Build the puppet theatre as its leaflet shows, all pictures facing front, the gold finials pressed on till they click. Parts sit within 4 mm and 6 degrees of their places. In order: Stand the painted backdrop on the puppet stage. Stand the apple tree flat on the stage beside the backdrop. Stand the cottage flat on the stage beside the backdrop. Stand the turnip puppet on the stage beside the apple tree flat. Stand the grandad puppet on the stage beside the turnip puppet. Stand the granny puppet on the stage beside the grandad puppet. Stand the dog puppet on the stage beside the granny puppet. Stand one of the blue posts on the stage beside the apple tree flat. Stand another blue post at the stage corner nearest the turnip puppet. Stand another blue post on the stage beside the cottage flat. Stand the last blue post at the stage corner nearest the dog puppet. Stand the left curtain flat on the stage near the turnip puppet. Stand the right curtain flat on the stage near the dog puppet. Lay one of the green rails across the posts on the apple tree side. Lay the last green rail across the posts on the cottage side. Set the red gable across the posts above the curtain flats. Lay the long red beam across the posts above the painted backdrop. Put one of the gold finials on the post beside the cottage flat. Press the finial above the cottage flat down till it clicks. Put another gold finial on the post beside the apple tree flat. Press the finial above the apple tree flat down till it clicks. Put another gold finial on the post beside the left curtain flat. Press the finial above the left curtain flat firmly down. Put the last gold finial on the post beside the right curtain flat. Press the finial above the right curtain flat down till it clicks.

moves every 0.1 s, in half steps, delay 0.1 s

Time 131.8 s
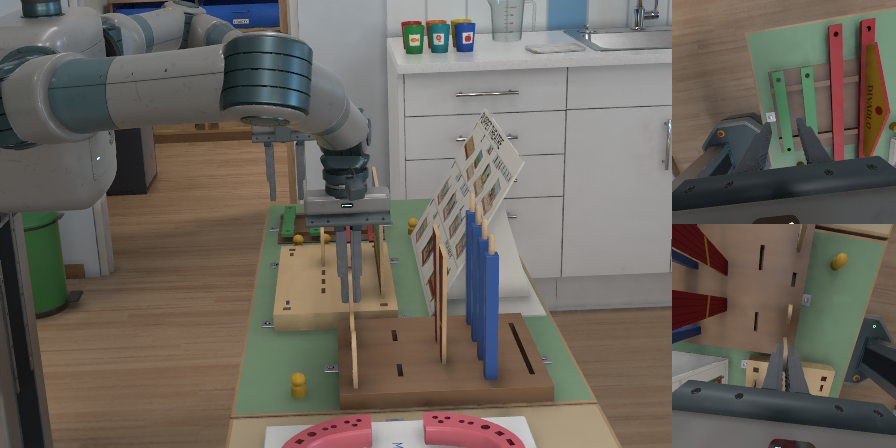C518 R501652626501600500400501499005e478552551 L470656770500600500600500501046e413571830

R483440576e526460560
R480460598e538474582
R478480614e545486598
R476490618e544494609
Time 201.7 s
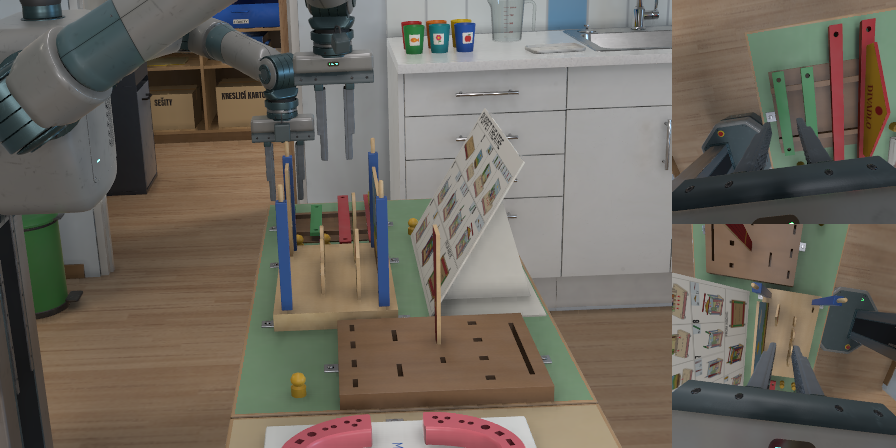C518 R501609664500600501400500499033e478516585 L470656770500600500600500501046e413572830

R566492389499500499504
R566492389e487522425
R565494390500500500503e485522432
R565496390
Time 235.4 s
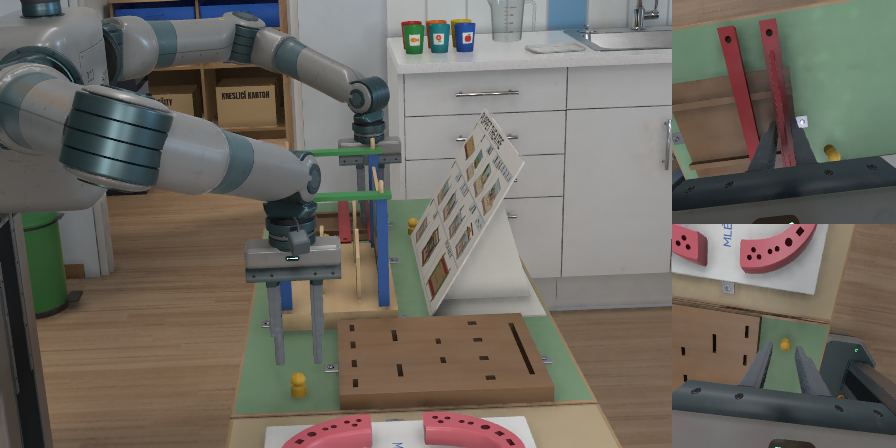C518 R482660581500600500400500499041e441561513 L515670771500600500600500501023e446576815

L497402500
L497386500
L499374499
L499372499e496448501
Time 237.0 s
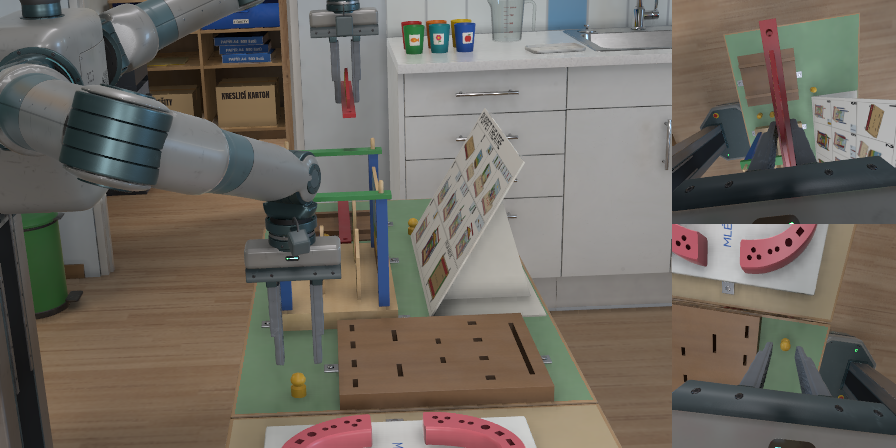C518 R482660581500600500400500499041e441561513 L501600741501600501600499501023e451546808

L446496386
L445504385
L447510385
L447512385e559480428
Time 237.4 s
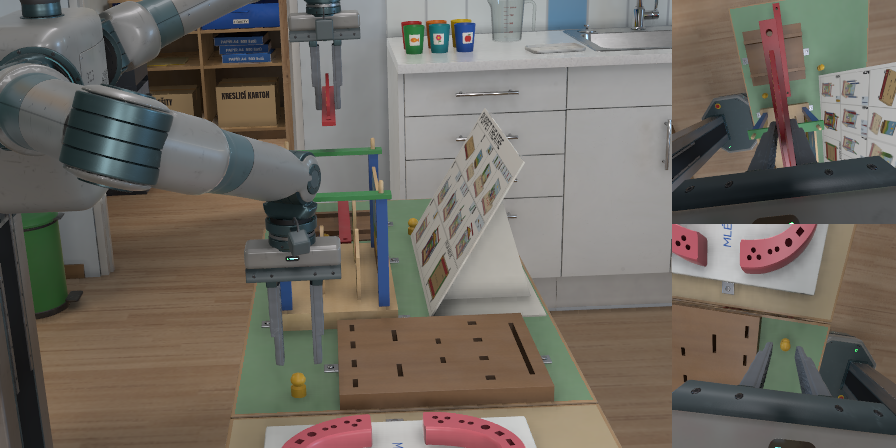C518 R482660581500600500400500499041e441561513 L492600720501600501600499501023e461541798

L447514385e558476421
L446512386e557474414
L446514386e558480407
L447514388e556482401
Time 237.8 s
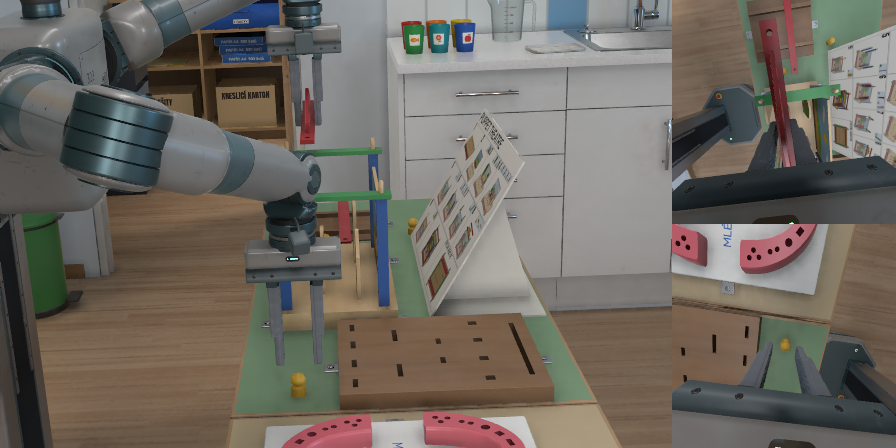C518 R482660581500600500400500499041e441561513 L483603700501600501600499501023e471537783

L449518389e553486399
L453522399
L466528428
L479532460
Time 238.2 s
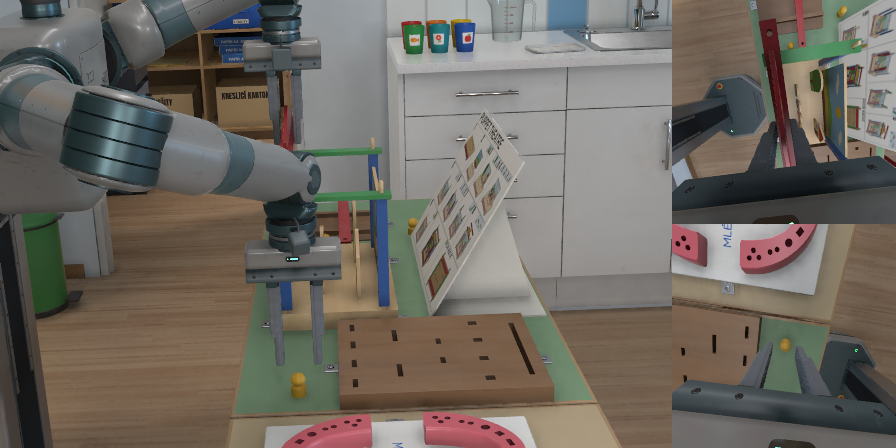C518 R482660581500600500400500499041e441561513 L475607681500600501600500501023e480534765

L491524487
hold
hold
hold
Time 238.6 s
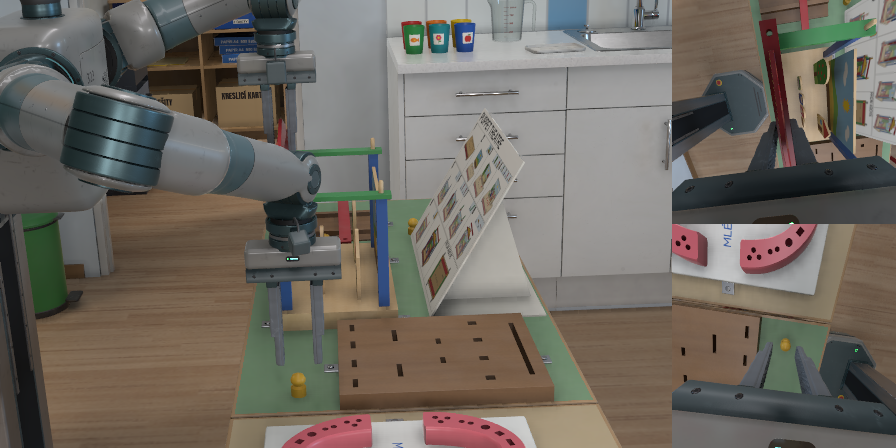C518 R482660581500600500400500499041e441561513 L474610680500600500600500501023e481536764

L497498500
hold
L499508501
L500516503
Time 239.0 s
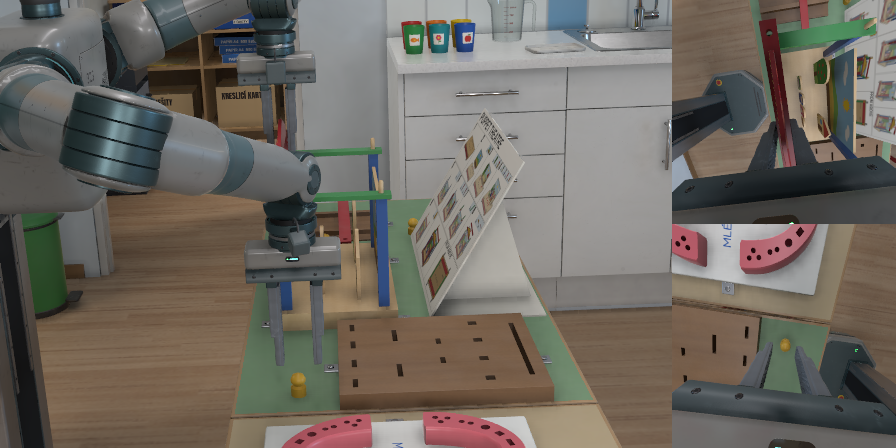C518 R482660581500600500400500499041e441561513 L474611679500600500600500501023e481536763

L500522503
L499522501
L497520503
L497520503
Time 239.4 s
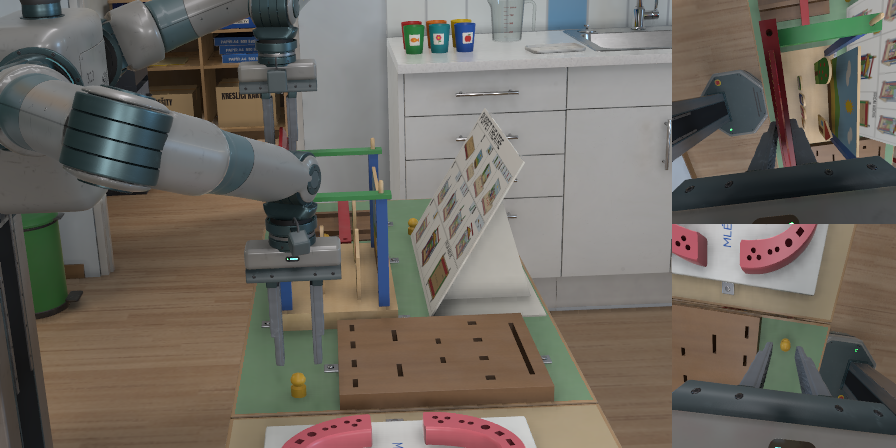C518 R482660581500600500400500499041e441561513 L475615679500600500600500501023e482539763

L497518503
L499518501
L499512501
hold
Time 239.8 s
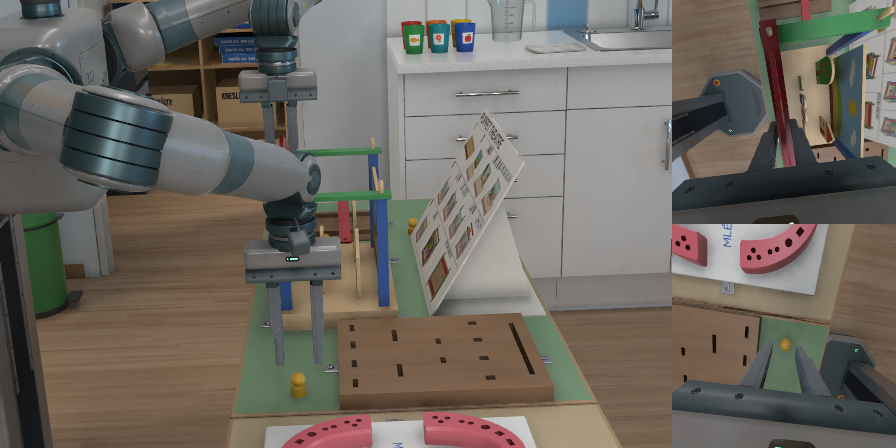C518 R482660581500600500400500499041e441561513 L475618679500600500600500501023e483541763

hold
hold
L497500503500500500519
hold
hold
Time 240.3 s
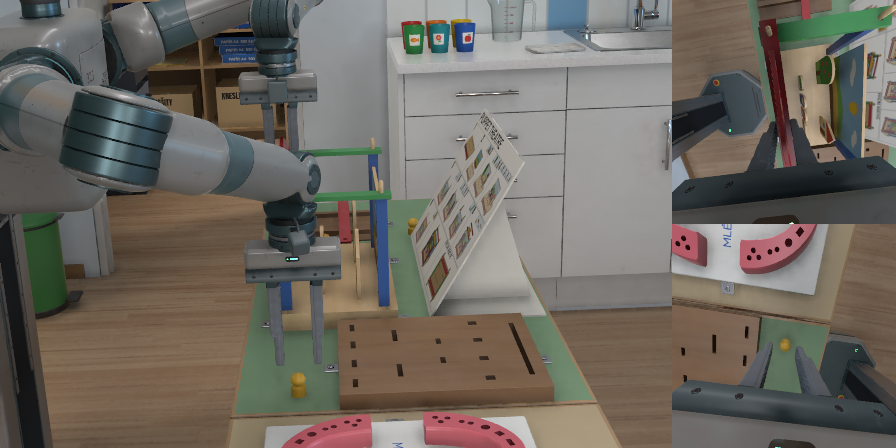C518 R482660581500600500400500499041e441561513 L475618679500600500600500501042e483542763

hold
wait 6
L499470501
L499442501
L499418501e481448506
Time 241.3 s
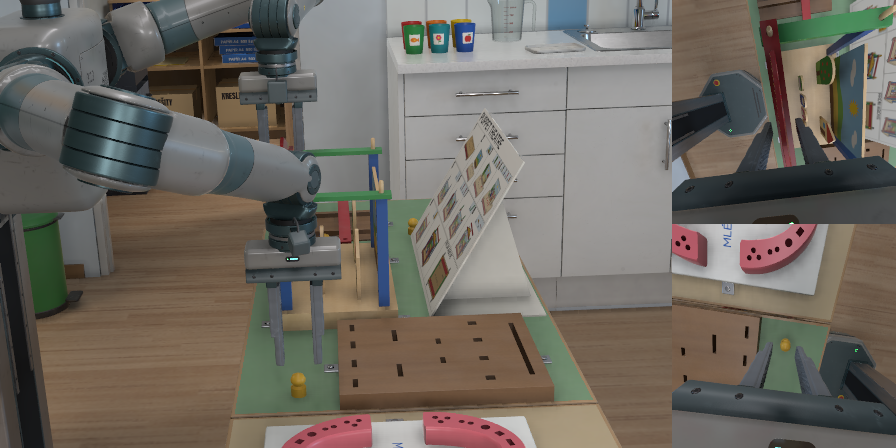C518 R482660581500600500400500499041e441561513 L475616679500600500600500501042e482539763

L497408506
L502402517
L507404537
L517428571
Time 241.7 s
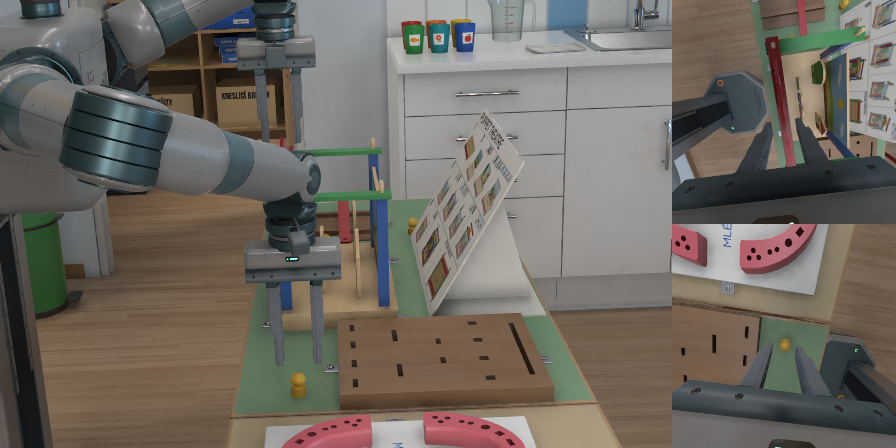C518 R482660581500600500400500499041e441561513 L475602680500600500600500501042e479531765

L526458601
L531490621e450528607
L534510627e447540607
L531526627e444548604
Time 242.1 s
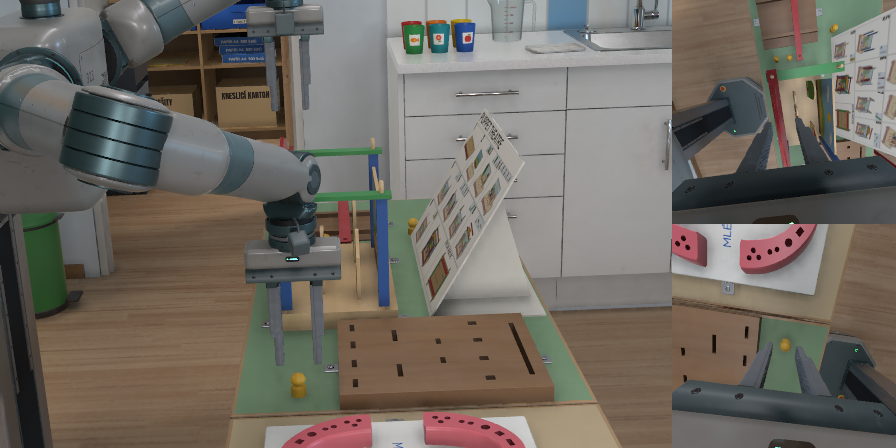C518 R482660581500600500400500499041e441561513 L479593695500600500600500501042e471531780

L531534624e443554597
L531540624e440558591
L532542623501500499503e438556583
L531546621e436554576
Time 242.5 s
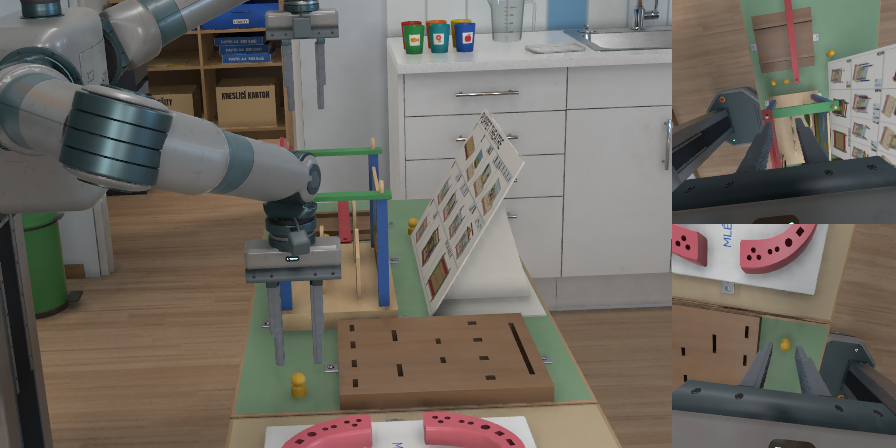C518 R482660581500600500400500499041e441561513 L486599720500600500600500501044e457543802

L531548621e435552568
L531552619e437552561
L531556616e440550553
L530564611e445550546
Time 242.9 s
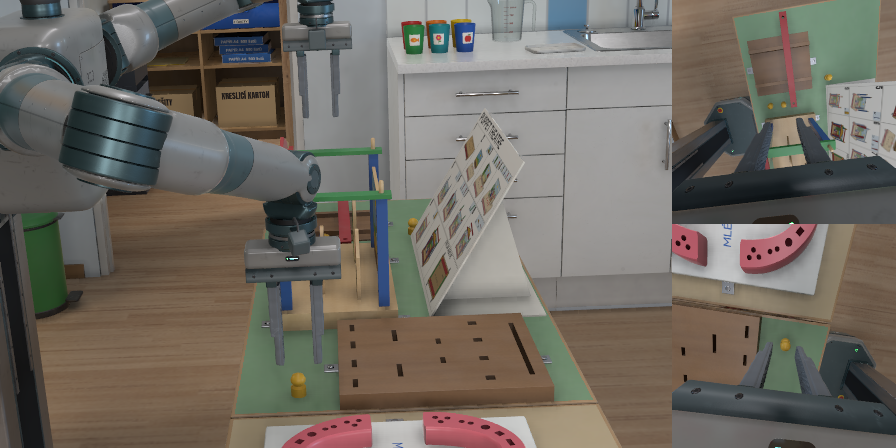C518 R482660581500600500400500499041e441561513 L492608742500600500600500501045e445552814

L529570607e451546538
L526578601e454542532
L524588593
L519598576
